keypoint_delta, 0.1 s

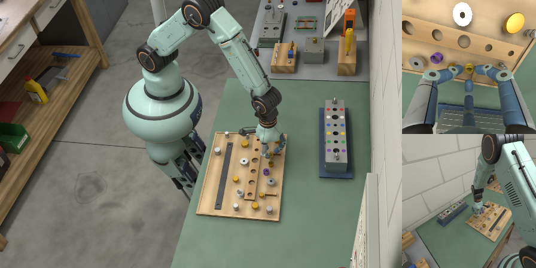R 49 1219 1020, -1 100 1, 47 0 88, 27, tips 0 -22 147, 18 11 147, -19 11 146. Base. Camera 1270, -12 72 68, 99 16 0

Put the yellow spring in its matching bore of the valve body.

R501510500i500500500m500500500 B500500500
